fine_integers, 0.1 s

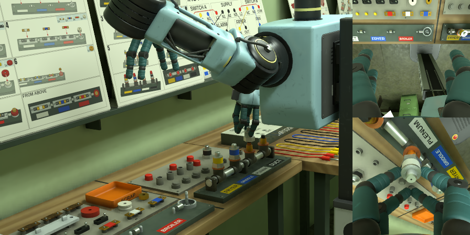R 370 -224 134, 13 14 -98, -74 67 0, 23, tips 19 -20 131, 19 20 131, -19 5 128, -19 -7 128. L 359 202 388, 0 0 -100, 0 -100 0, 112, tips 19 66 131, 19 -66 131, -19 -66 131, -19 66 131. Base. Camera -544 1279 597, 60 -77 -23, -79 -60 -5
36971,-22365,13367,-11983,27118,1212,2321,1856,-1975,13071,1857,1966,13119,-1857,546,12752,-1857,-669,12773,35867,20176,38845,31413,27,-27,11170,1856,6611,13104,1857,-6606,13105,-1857,-6606,13105,-1857,6615,13101,0,0,0

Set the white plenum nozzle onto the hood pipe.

36938,-22210,13015,-11983,27127,1208,854,1856,-1075,12771,1857,466,12519,-1857,146,12552,-1857,-170,12574,35880,20171,38842,31410,28,-14,11170,1856,6611,13104,1857,-6606,13105,-1857,-6606,13105,-1857,6615,13101,-1,3,5
